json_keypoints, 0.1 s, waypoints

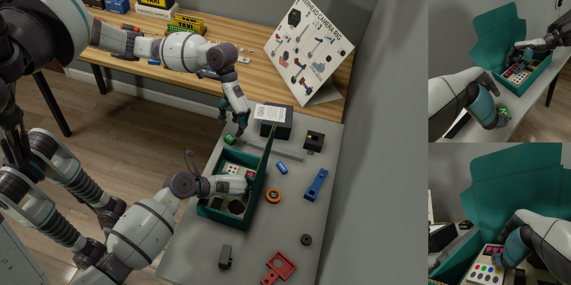R 611 167 42, 31 65 -70, 95 -13 29, 21, tips 23 29 153, 23 84 155, 9 55 83. L 513 342 85, -11 -19 -98, -87 49 1, 33, tips 21 -22 153, 22 -95 155, 8 -54 93. Base. Camera 675 -461 1008, -17 61 -78, 96 27 0
{"right": {"points": [573.8, 88.8, 125.5, 591.3, 169.4, 36.1, 629.7, 164.0, 47.9], "thumb": [22.8, 28.9, 153.2], "index": [23.1, 84.3, 155.4], "middle": [8.8, 55.3, 83.1]}, "left": {"points": [525.9, 364.9, 202.1, 489.7, 355.3, 85.1, 535.5, 329.6, 84.8], "thumb": [21.3, -21.5, 153.2], "index": [21.8, -94.7, 154.6], "middle": [8.5, -54.3, 93.2]}, "base": [0.0, 0.0, 0.000]}

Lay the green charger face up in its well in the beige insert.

{"right": {"points": [573.7, 88.8, 125.2, 587.9, 170.0, 34.8, 633.0, 163.6, 48.7], "thumb": [21.9, 22.4, 153.1], "index": [23.1, 86.2, 155.4], "middle": [8.8, 55.3, 83.2]}, "left": {"points": [526.5, 364.2, 202.0, 490.2, 355.1, 85.0, 535.9, 328.9, 84.7], "thumb": [21.4, -21.8, 153.2], "index": [21.7, -94.8, 154.6], "middle": [8.5, -54.3, 93.7]}}
